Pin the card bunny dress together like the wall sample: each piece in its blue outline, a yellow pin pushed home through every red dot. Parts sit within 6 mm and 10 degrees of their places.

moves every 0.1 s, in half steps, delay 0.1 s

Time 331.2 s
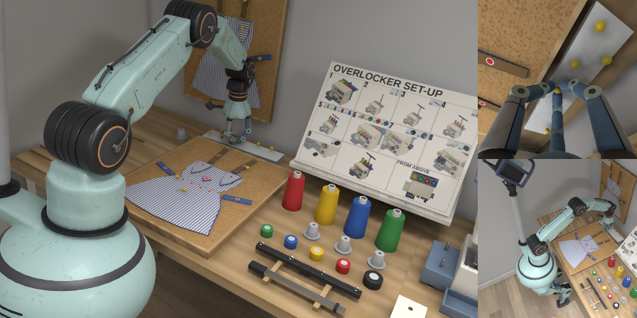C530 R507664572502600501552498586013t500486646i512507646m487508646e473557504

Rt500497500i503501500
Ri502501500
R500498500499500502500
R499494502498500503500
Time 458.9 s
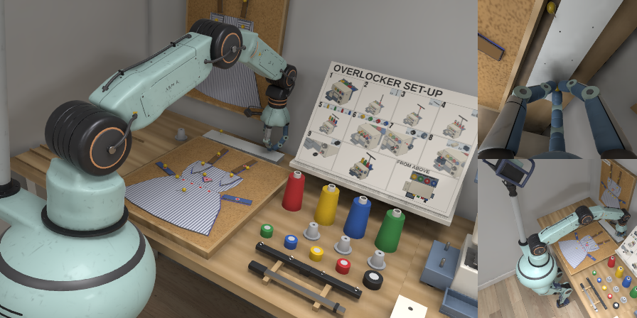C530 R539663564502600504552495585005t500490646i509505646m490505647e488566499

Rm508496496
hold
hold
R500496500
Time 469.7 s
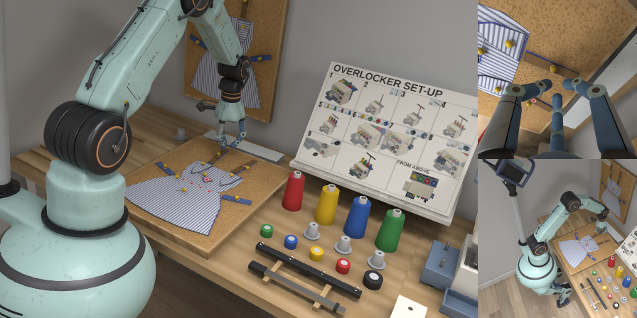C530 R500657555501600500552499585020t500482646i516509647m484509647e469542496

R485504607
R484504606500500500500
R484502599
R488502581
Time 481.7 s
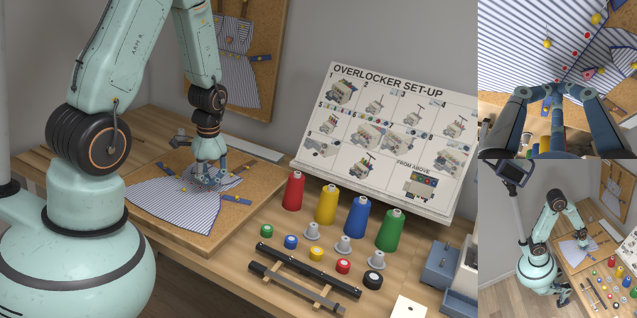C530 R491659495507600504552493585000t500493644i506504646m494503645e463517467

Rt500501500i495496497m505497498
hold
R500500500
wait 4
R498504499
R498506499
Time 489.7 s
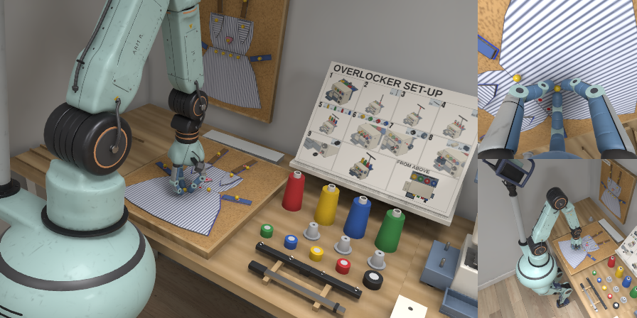C530 R475664492500600500400500504013t500486646i513507647m487507647e461518471

Ri496497500m504498500
Ri495497500m504497500
Rt500502499i496498498m504498498
Rt500506496i493496495m507496495
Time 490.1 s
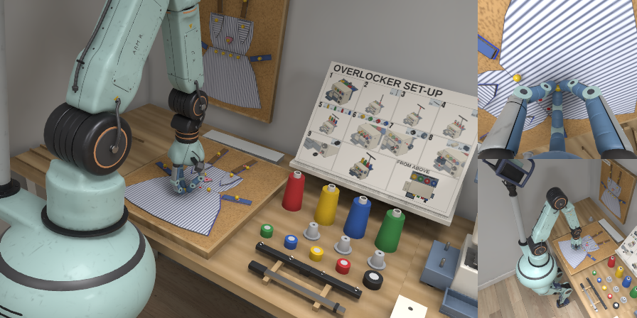C530 R475663492500600500400500504007t500489647i510506648m489506647e461518470

Rt500509495i490494493m511494493
hold
Rt500507497m510495495
hold
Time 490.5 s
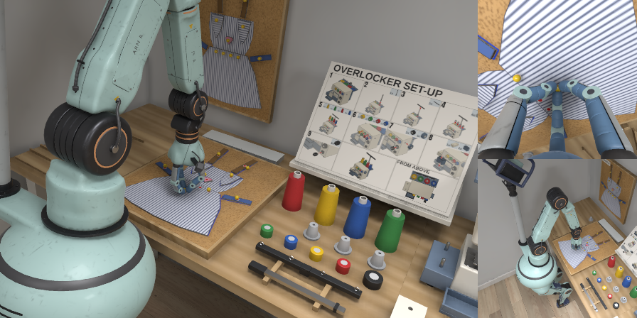C530 R475664492500600500400500504005t500490646i510505646m490505646e461518471

hold
R500498500
R500492500
R500480500
R500470500
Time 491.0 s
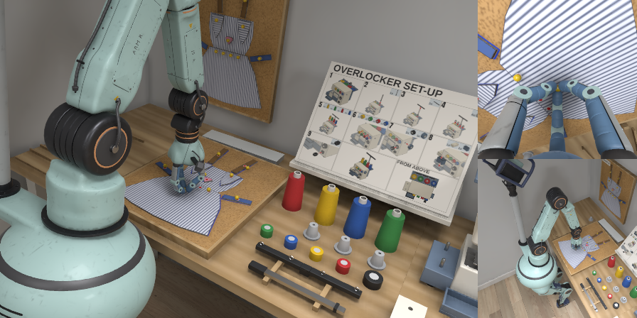C530 R475662492500600500400500504005t500490646i510505646m490506646e460516469

R500466500
R500468500
R500482500
hold
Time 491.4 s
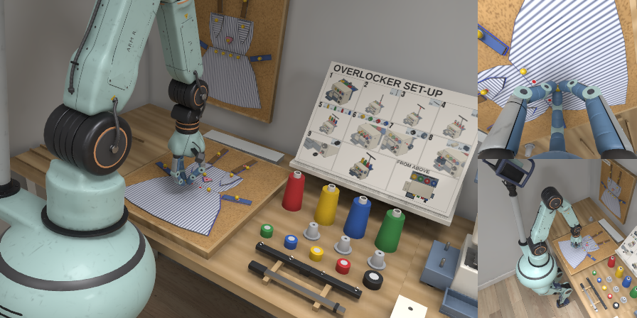C530 R475656492500600500400500504005t500490646i510505646m490506646e456513463

hold
R510496513501498496500
R520492526506494489500
R532488540509490482500
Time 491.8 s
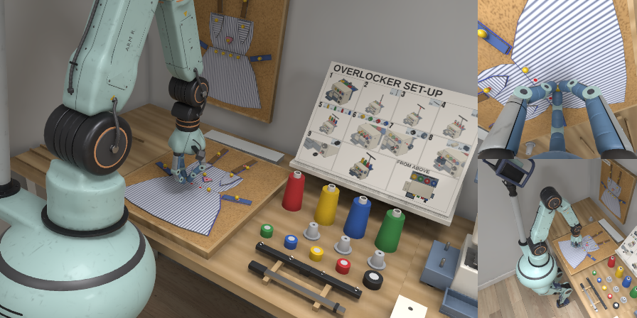C530 R476655494503600501400502503005t500490646i510505646m490506646e456513463

R541484552511486476500
R544482557512486474500
R546484558512486474500
R544488557512486471500
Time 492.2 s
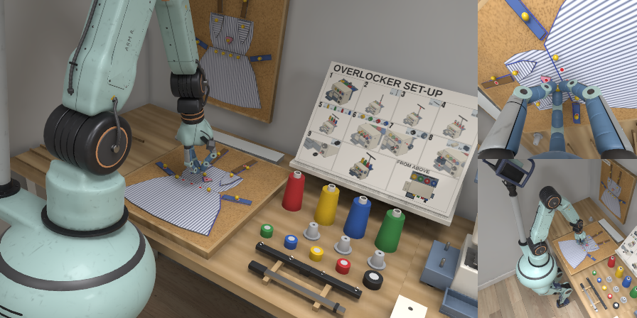C530 R486651506519598511402520494005t500490646i510505646m490506646e455513464

R543490553511486473500
R544492557512486471500
R547494557510488470500
R545496560512488469500
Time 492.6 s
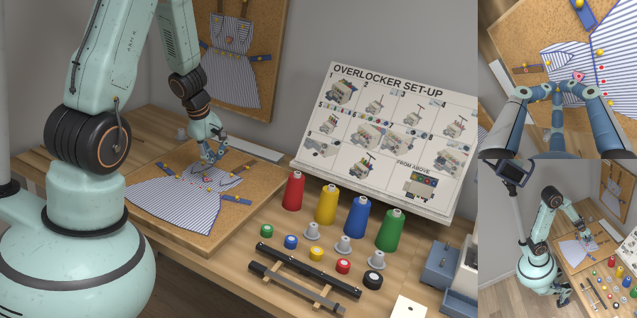C530 R495650518536591521409540486005t500490646i510505646m490506646e456516470

R543500559510486467500
R544504557510488467500
R544508557510488467500
R543510556510488467500
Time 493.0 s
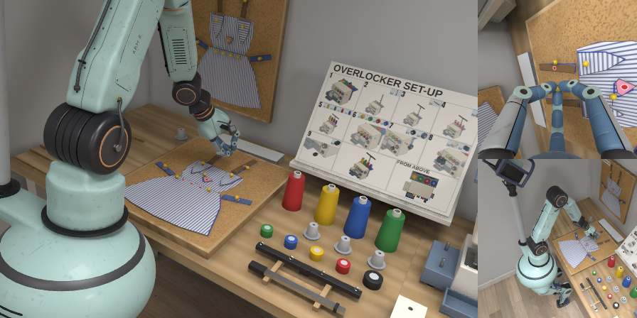C530 R505650531554579531422560482005t500490646i510505646m490506646e459522479

R541514555507490468500t500507496i490496495m509494494
R543518553506490466500
R541520552507492465500
R541522552508492466500
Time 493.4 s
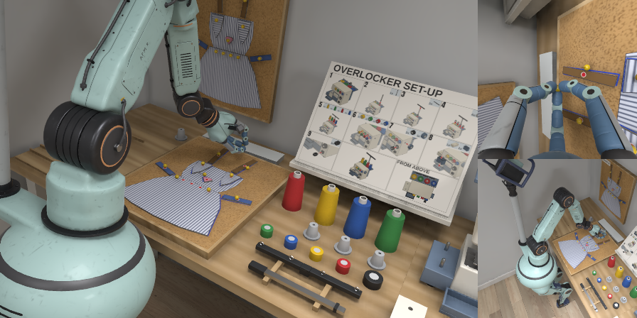C530 R515653543568562539440578481005t500490646i509506646m490505646e463534491

R542524550508492466500
R542526547506494466500
R540526546504494468500
R532522537504496472500
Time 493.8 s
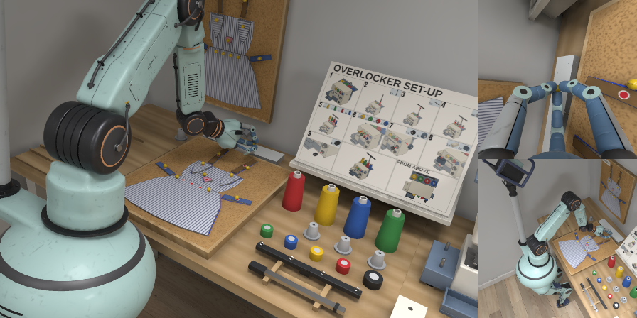C530 R524657555578542546461591482005t500491646i509506646m490505646e467550502

R522516524503498480500
R511508511501498488500
R505502504
Ri491494495m510495495
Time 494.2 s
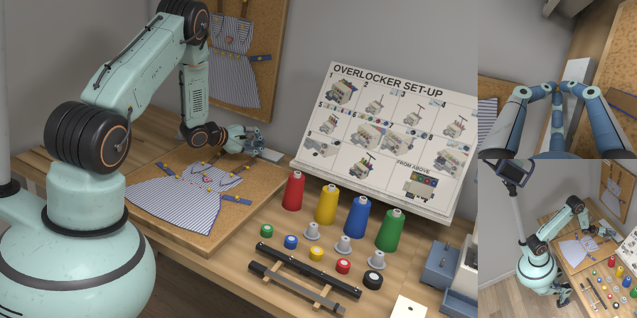C530 R528660560582532548473595483005t500491646i509506646m490505646e469557506

hold
hold
R498508496501500498500
R496514495
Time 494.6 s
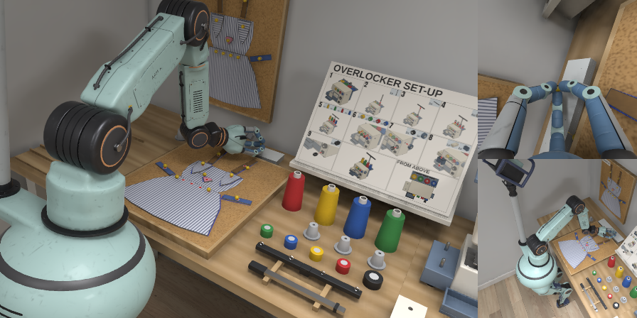C530 R528660560582531548473595484005t500490646i510506646m490506646e469557506

R498510496
hold
hold
hold
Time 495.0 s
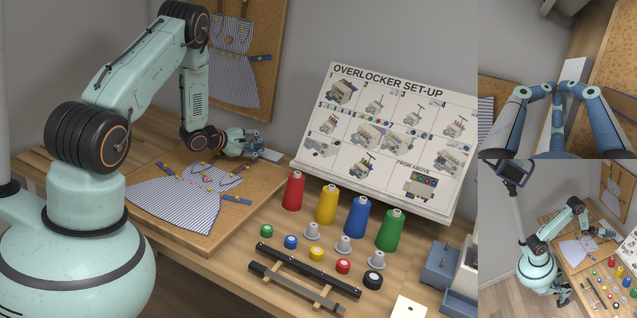C530 R528662559582531549474595484005t500490646i510506646m490506646e469558506

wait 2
R500502500
hold
R500502500
R500502500
hold
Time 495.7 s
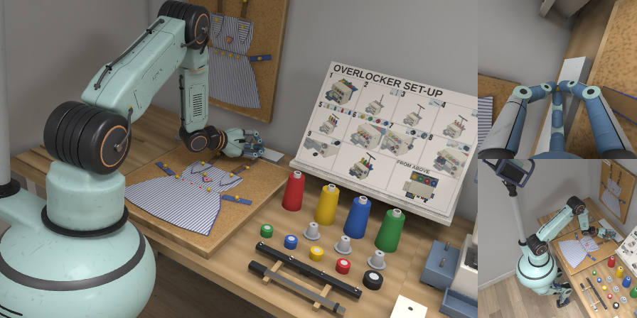C530 R528662559582531549474595484005t500490646i510506646m490506646e469559507

R500502500
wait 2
R500502500
hold
R500498500
hold
R501498498
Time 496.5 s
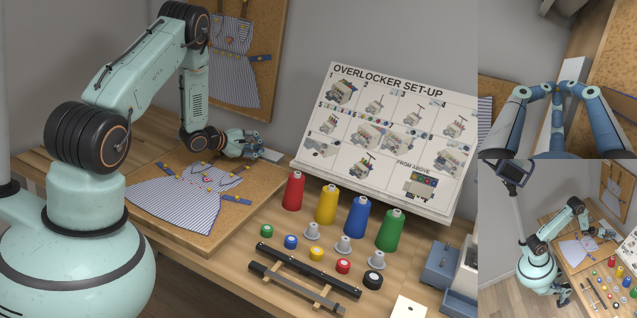C530 R528662559582531549474595484005t500490646i510505646m490505646e469559507

R500496500
R499496502
hold
R499502502
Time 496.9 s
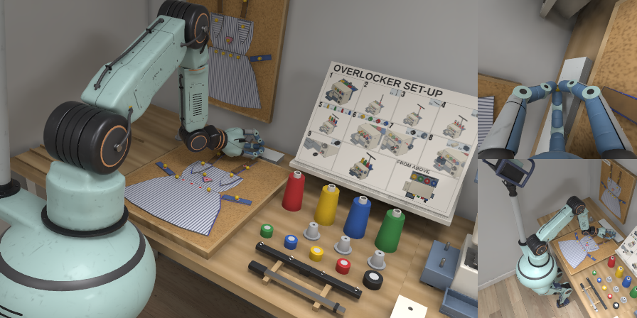C530 R528662559582531549474595484005t500490646i510505646m490505646e469558506

hold
R500502500
R500502500
R500502500
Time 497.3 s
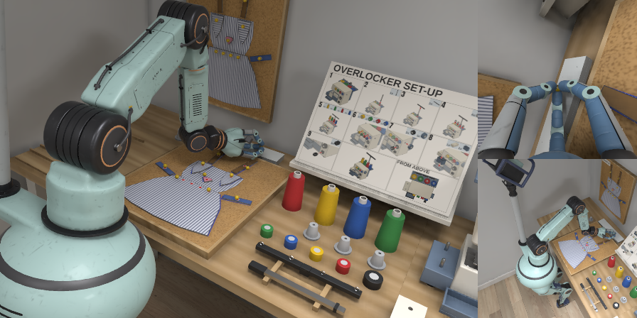C530 R528662559582531549474595484005t500490646i510505646m490505646e469559507

R500502500
hold
R500502500
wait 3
R500500500
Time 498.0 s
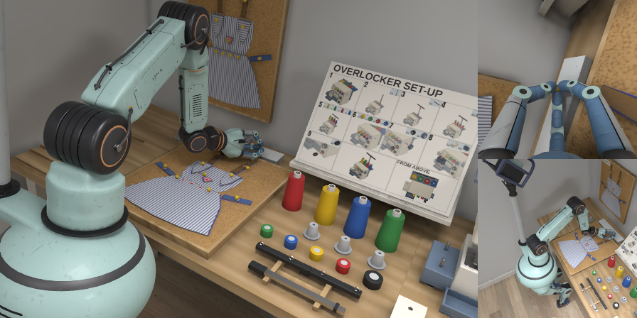C530 R527662559582531549474595484005t500490646i510505646m490505646e469559507

R503498502
R504498501
R503496500
R501496498
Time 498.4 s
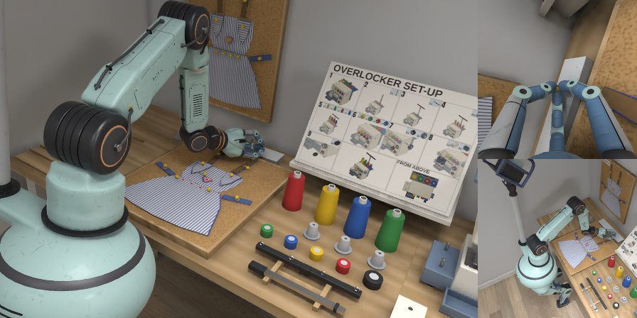C530 R528662559582531549474595484005t500490646i510505646m490505646e469559507

hold
R501502498
hold
R500502500i490496495
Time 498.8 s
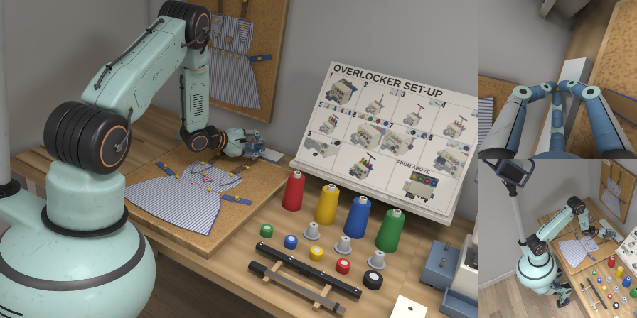C530 R528662559582531549474595484005t500490646i510505646m490505646e469559506

hold
R500502500
R500502500
R500502500
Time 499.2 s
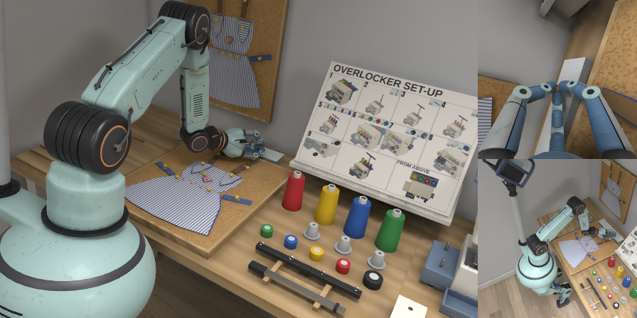C530 R528662559582531549474595484005t500490646i509506646m490505646e469559507

hold
R500502500
R499502502
R499500502
R500498497
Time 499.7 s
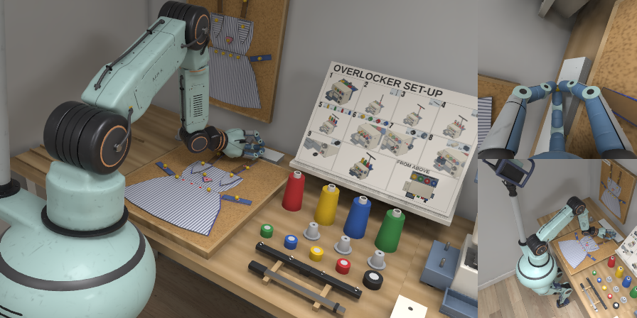C530 R528662559582531548474595484005t500490646i509505646m490505646e469559507

hold
R498498499
R497496498
hold
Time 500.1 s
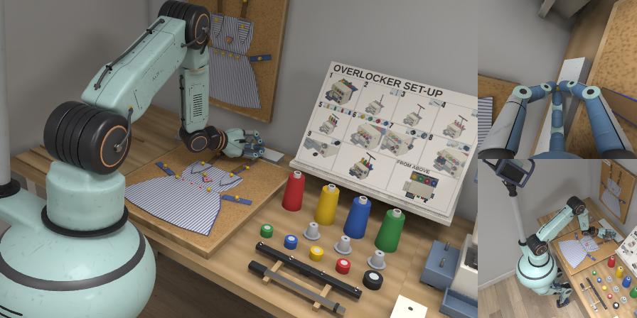C530 R528662558582531549474595484005t500490646i509506646m490505646e469558506

R500500500
R500502500
R500502500
R500502500
R500502500
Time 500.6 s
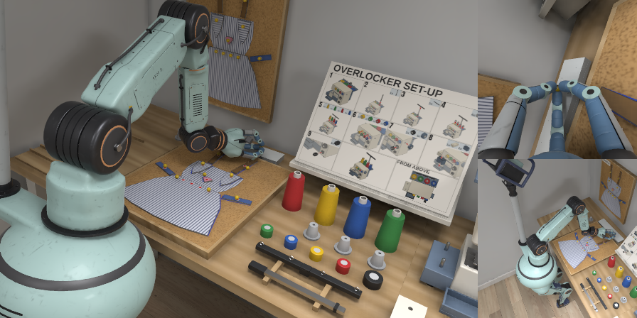C530 R528662558582531549474595484005t500490646i509506646m490505646e469559506

R500502500
hold
R500502500
hold
R500502500
hold
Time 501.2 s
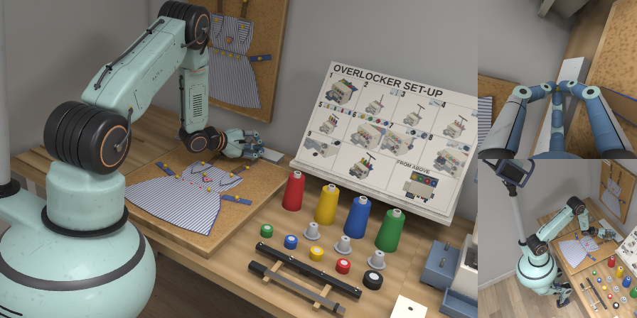C530 R528662558582531549474595484005t500490646i509505646m490505646e469559507

R499500502
R498498503
hold
R498498499
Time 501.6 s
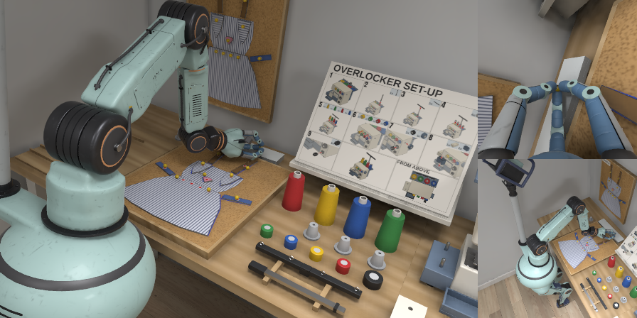C530 R527662559582531549474595484005t500490646i509506646m490505646e469559507

R499496502
Rt500507497i491494494m510495494
hold
R500502500
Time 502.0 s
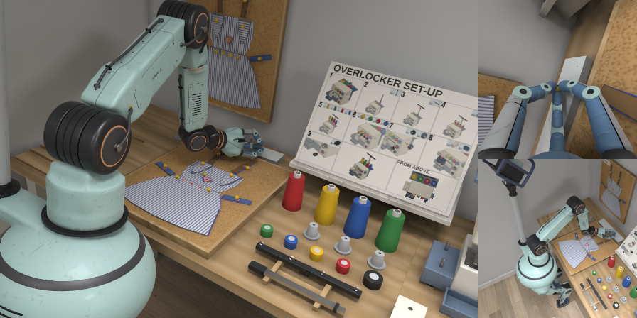C530 R527662559582531549474595484005t500490646i510505646m490505646e468558507

hold
R500502500
R500502500
R500502500
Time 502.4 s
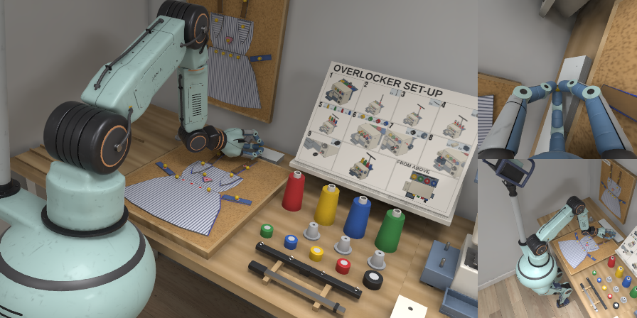C530 R527662559582531549474595484005t500490646i510505646m491505646e469559507

R500502500
R500502500
R500502500
hold
Ri490496495
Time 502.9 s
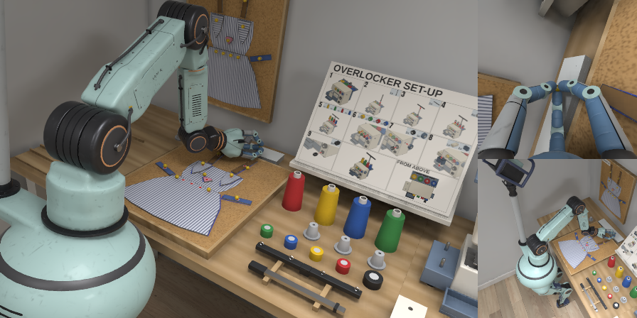C530 R527662559582531549474595484005t500490646i510505646m491505646e469559507

R501502498
R502498501
R500498503
hold
R502498504
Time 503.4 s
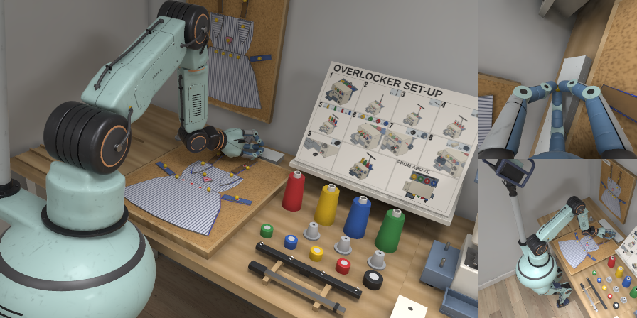C530 R527662559582531549474595484005t500490646i510505646m490505646e469559507

hold
R502498501
hold
R500502500
